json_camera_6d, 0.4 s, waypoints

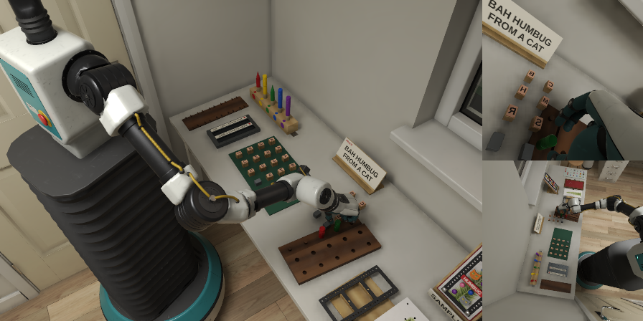R 296 173 1194, 6 67 74, 94 -29 19, 35, tips 15 22 124, 24 71 125, 6 72 126, -10 40 66, -21 39 60. Base. Camera 1850, -7 -67 -74
{"arm": {"position": [0.296, 0.173, 1.194], "rotation": [-0.341, -0.680, 0.649, 0.938, -0.290, 0.188], "gripper": 0.035, "thumb": [0.015, 0.022, 0.124], "index": [0.024, 0.071, 0.125], "middle": [0.006, 0.072, 0.126], "ring": [-0.010, 0.040, 0.066], "little": [-0.021, 0.039, 0.060]}, "base": [0.000, 0.000, 0.000]}

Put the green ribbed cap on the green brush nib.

{"arm": {"position": [0.297, 0.180, 1.202], "rotation": [-0.332, -0.680, 0.654, 0.941, -0.289, 0.177], "gripper": 0.025, "thumb": [0.015, 0.027, 0.124], "index": [0.024, 0.066, 0.125], "middle": [0.006, 0.066, 0.126], "ring": [-0.010, 0.040, 0.065], "little": [-0.021, 0.039, 0.060]}, "base": [0.000, 0.000, 0.000]}
